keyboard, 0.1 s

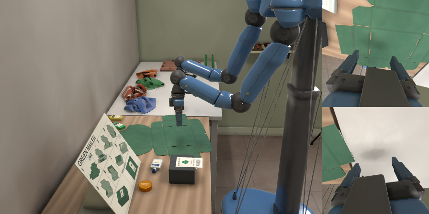R 99 779 1989, 0 100 0, -1 0 100, 94. L 62 727 1522, 0 100 0, -1 0 100, 94. Base. Camera 871, -2 39 92, 100 4 0

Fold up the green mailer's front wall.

B 2 -11 0.5
